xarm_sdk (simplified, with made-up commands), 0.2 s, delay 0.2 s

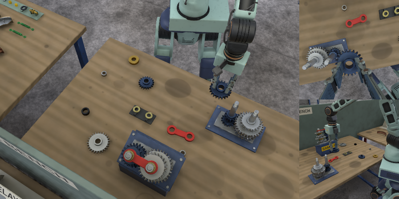R 479 93 227, -1 0 -100, -42 -91 0, 34. Base. Camera 1111 -132 1131, -52 -3 -85, -6 100 0
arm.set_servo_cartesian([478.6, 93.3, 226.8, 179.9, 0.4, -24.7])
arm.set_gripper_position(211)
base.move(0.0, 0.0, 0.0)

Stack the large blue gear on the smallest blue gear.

arm.set_servo_cartesian([515.0, 150.5, 228.0, 180.3, 0.2, -24.7])
arm.set_gripper_position(137)
base.move(0.0, 0.1, 0.0)
